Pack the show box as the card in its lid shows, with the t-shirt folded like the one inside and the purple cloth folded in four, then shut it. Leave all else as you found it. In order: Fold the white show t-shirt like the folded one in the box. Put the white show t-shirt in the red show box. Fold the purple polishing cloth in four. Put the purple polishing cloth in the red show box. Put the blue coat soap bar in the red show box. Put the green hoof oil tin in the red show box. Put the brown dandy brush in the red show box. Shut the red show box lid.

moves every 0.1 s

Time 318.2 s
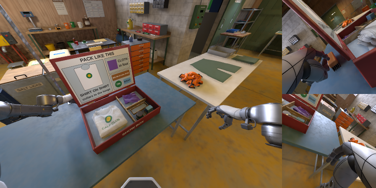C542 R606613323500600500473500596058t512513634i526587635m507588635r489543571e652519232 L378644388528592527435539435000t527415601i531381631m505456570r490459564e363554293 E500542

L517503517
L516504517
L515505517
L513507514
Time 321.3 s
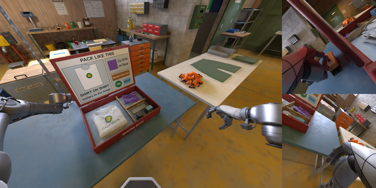C542 R606613323500600500473500596058t512513634i526587635m507588635r489543571e652519232 L386649397528592528435539435000t527415601i530388633m505456570r490459564e371562301 E500542

L506503505i500500501
L504506503i501497499e508506508
L502509501i500497499
L502511500i500499499
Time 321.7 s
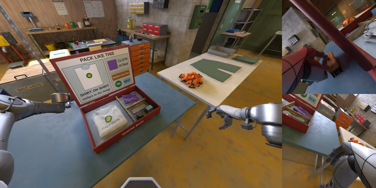C542 R606613323500600500473500596058t512513634i526587635m507588635r489543571e651519232 L388649400528592528435540435000t527415601i531383632m505456570r490459564e373564303 E500542

L501511499i500501500
L501511499
Li499507503
Li499508503
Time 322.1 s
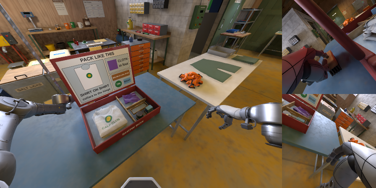C542 R606613323500600500473500596058t512513634i526587635m507588635r489543571e651519232 L388652400530591529436542436000t527415601i531374628m505456570r490459564e374567304 E500542

L501506500i499512505
Li499513505
Li499514506
L501506499i499515506
L500506498i499516506
